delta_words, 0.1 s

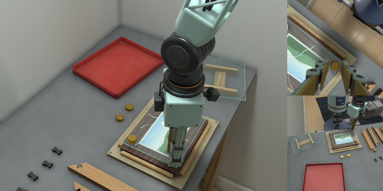R 98 732 575, 0 100 0, 1 0 -100, 34. Camera 808, 2 68 74, 100 -2 0

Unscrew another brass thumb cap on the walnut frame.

R right 0 cw 20
